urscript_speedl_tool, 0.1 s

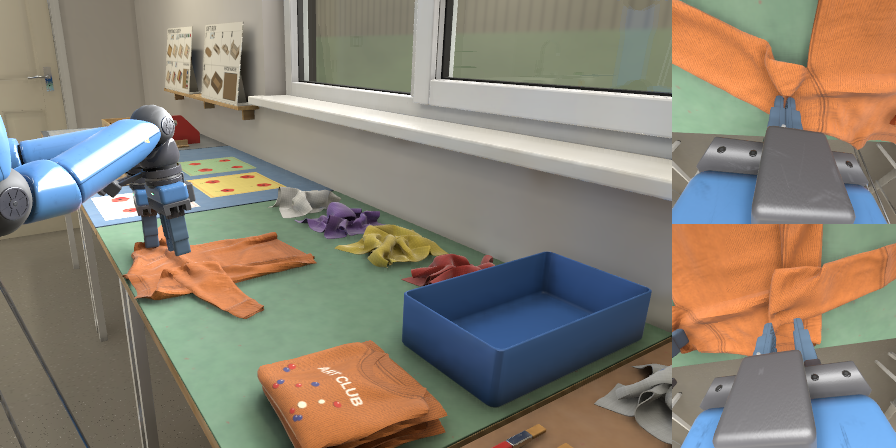R -295 357 938, 12 99 0, 58 -7 -81, 28. L -403 406 1097, 0 100 -1, 41 0 -91, 4. Base. Camera 1209, 0 32 95, 100 0 0

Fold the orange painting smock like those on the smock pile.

speedl(in_tool([0.023, 0.109, 0.007, 0.07, -0.07, -0.10]), a=5) # right
rq_move(171) # right
speedl(in_tool([-0.004, 0.016, -0.025, 0.06, 0.11, 0.01]), a=5) # left
rq_move(250) # left
set_base([0.000, 0.000, 0.00])
